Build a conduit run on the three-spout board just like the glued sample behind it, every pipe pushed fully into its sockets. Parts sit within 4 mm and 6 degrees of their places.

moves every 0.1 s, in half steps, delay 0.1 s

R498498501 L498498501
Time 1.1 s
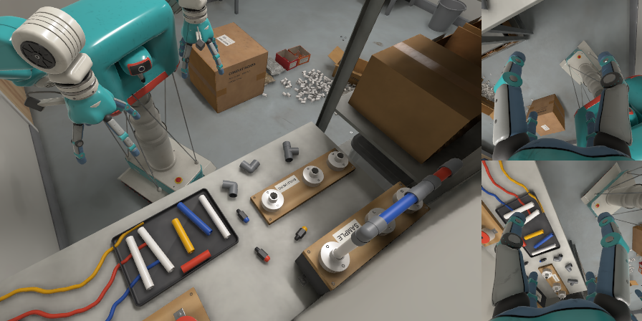C555 R432605336500600500554500584126t500427623i572500623m500572623r428500623e362567348 L471614414500600500446500416126t500573623i573500623m500427623r427500623e484573484

B504500501
B514500502
R502498499 L502498499 B526500504
B538500507
B549501510
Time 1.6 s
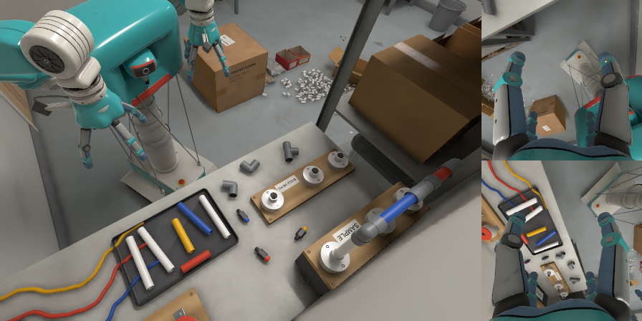C555 R439605332500600500554500584126t500427623i572500623m500572623r428500623e367567345 L478614410500600500446500416126t500573623i573500623m500427623r427500623e489573481

B557501511
B562502509
B563502508
B561502505
B556502502
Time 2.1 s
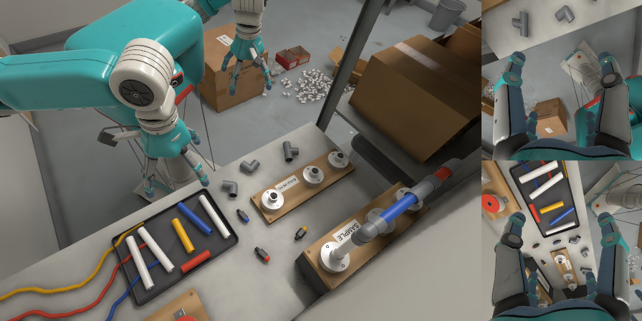C555 R472605317500600500550500587126t500427623i572500623m500572623r428500623e398567327 L508614397500600500450500413126t500573623i573500623m500427623r427500623e514573470

B547502501
B537503499
B523503497
B510503491
hold
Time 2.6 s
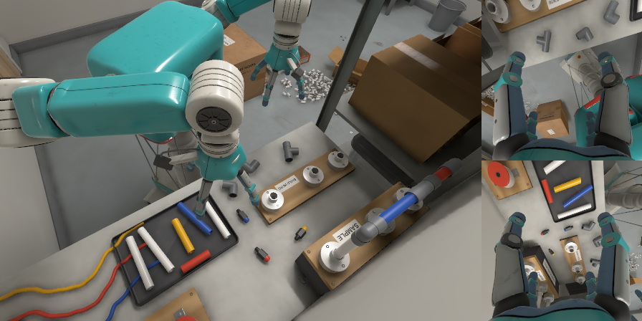C555 R493605309500600500548500588126t500427623i572500623m500572623r428500623e421567316 L526614390499600500452500412126t500573623i573500623m500427623r427500623e533573461

hold
hold
hold
hold
hold
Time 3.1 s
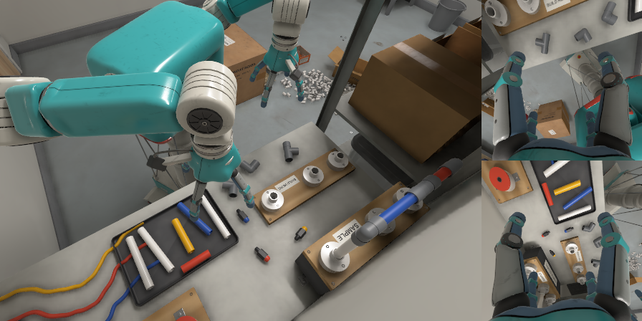C555 R491605308500600500549500587126t500427623i572500623m500572623r428500623e420567316 L525614388500600500451500413126t500573623i573500623m500427623r427500623e534573459

hold
hold
hold
R489506499500490500500t500504500i496500500m500496500r504500500 B500500500
R480518498500478500500t500512500i488500500m500488500r512500500
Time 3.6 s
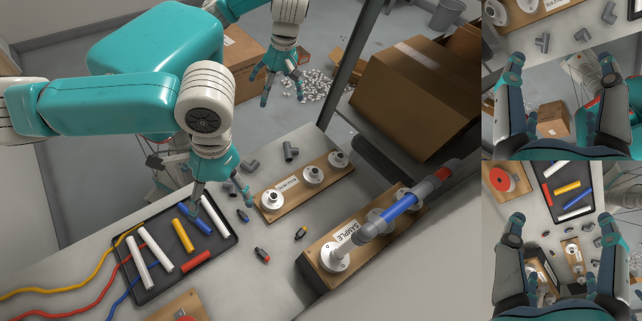C555 R490605308500600500549500587126t500427623i572500623m500572623r428500623e419567316 L525614388500600500451500413126t500573623i573500623m500427623r427500623e534573459

R468536493500462500500
R458552488500446500500t500510499i490500499m500490499r510500499
R445566486500430500500t500506499i490500499m500490499r510500499
R437576486500418500500t500505500i489500500m500489500r511500500
R433582486500414500500t500505500i488500500m500488500r512500500
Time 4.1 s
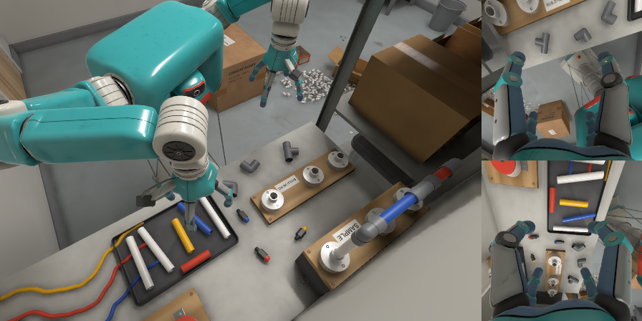C555 R480619305500600500503500600099t500443623i555500623m500555623r445500623e409574310 L525614388500600500451500413126t500573623i573500623m500427623r427500623e534573459

R432584484502410499500t500506500i488500500m500487500r513500500
R434582483502410499500t500508500i488500500m500488500r512500500
R432584484500410500500t500508500i488500500m500488500r512500500
R432582484500412500500t500509500i488500500m500488500r512500500
R434582483500414500500t500508500i488500500m500488500r512500500
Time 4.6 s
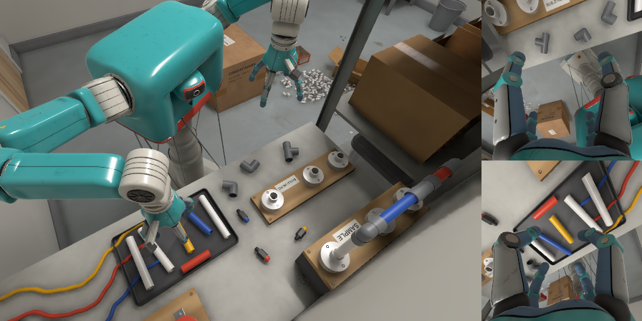C555 R462642301500600500428500570071t500453623i538500623m500538623r462500623e391588305 L525614388500600500451500413126t500573623i573500623m500427623r427500623e534573459

R438578484500418500500t500512500i495500500m500495500r505500500
R443572486500424500500t500512500i495500500m500495500r505500500
R455562489499438498500t500512500
R466552492499454498500t500507498i486500496m500486496r514500496
R480536496500474500500t500502500i499500500m500499500r501500500
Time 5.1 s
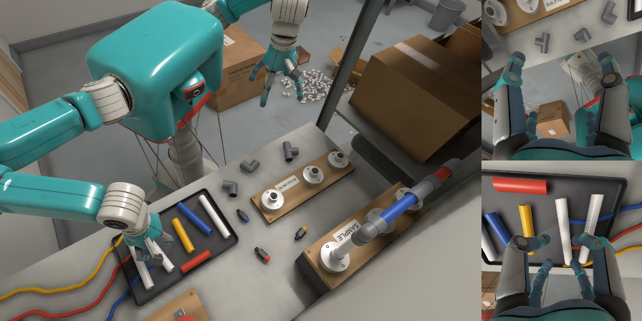C555 R448661297500600500401500514047t500468623i529500623m500529623r471500623e377598307 L525614388500600500451500413126t500573623i573500623m500427623r427500623e534573459

R491522499500488500500t500508498i489500496m500489496r511500496
R496512501t500501501i505500502m500505502r495500502
R498506501
Rm500507502r493500502
hold
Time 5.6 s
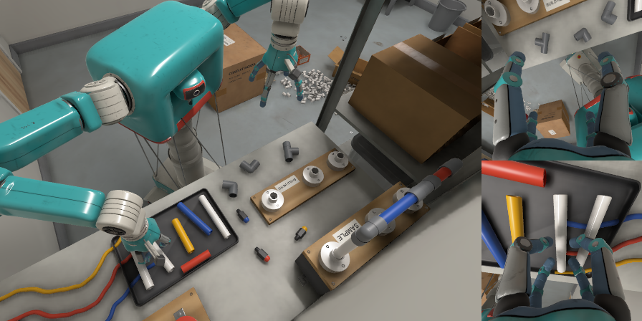C555 R445668296500600500400500501039t500473623i526500623m500525623r475500623e375599308 L525614388500600500451500413126t500573623i573500623m500427623r427500623e534573459

Ri501500500
hold
hold
hold
hold
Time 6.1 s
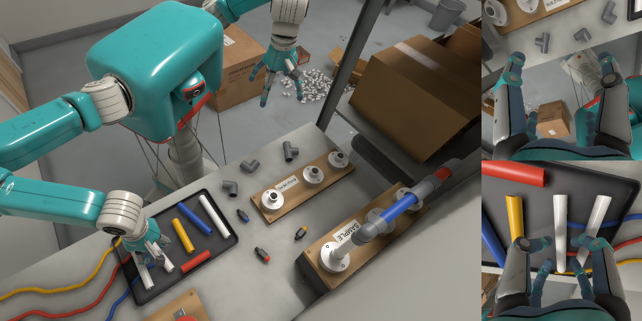C555 R446667296500600500400500501042t500473623i527500623m500528623r472500623e375599308 L525614388500600500450500413126t500573623i573500623m500427623r427500623e534573459

R499494503
hold
R498496501
hold
hold
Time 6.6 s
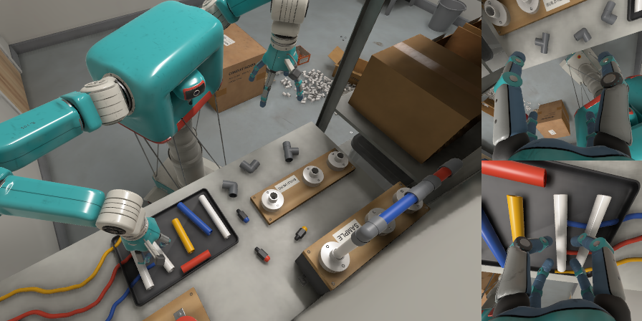C555 R446667296500600500400500501042t500473623i527500623m500528623r472500623e375599308 L525614388500600500450500413126t500573623i573500623m500427623r427500623e534573459

R500504500500498500500
R502512499
R502522499
R502528499
R500524500
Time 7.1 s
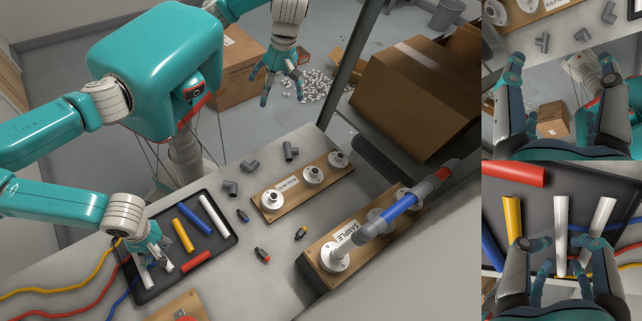C555 R446671296500600500400500501042t500473623i527500623m500528623r472500623e376599307 L525614388500600500450500413126t500573623i573500623m500427623r427500623e534573459

R498516501
R498508501
hold
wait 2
R501498502t500505500i495500500m500495500r505500500
R501500502
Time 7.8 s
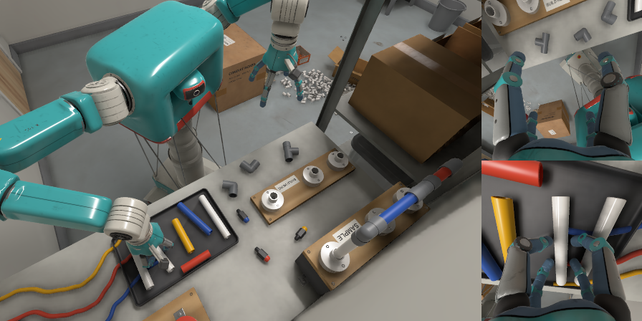C555 R446675296500600500400500501042t500473623i527500623m500528623r472500623e377599307 L525614388500600500451500413126t500573623i573500623m500427623r427500623e534573459

R498500501t500505500i495500500m500495500r505500500
hold
R498498501t500510496i485500494m500485494r515500494
Rt500522488i469500481m500469481r531500481
R500492500t500529480i461500469m500462470r538500470
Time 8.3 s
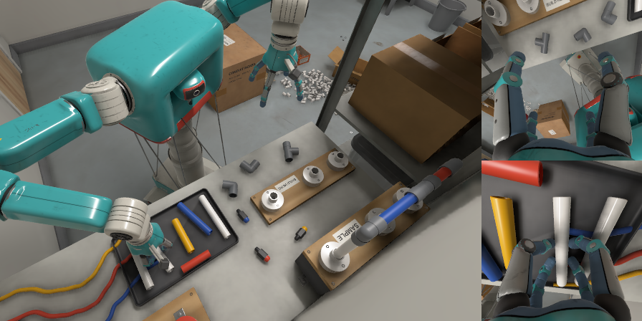C555 R446675296500600500400500501031t500478623i522500623m500522623r478500623e377599307 L525614388500600500451500413126t500573623i573500623m500427623r427500623e534573459

R501482502t500524484i466500475m500467476r533500476
R503466503500498500500t500521487i469500478m500469479r531500479
R508452506501498497500t500520488i469500479m500470480r530500480
R528440510503494491500
R550436518506490486500
